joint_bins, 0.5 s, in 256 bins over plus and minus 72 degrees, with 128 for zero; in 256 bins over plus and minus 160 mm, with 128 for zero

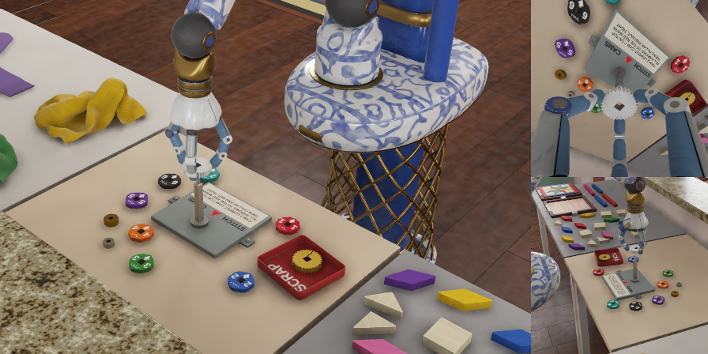R joints 0 31 3 102 -2 47 -92, 531 15 157, 2 0 -100, -9 100 0, 49, tips 0 -33 146, 28 16 147, -28 16 146. Torso joints 488. Base. Camera 1387 925 980, -62 -54 -56, -66 75 2

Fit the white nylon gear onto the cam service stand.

129 128 128 131 128 125 126 61 128 128 128 128 128 128 128 128 128 128 128 128 128
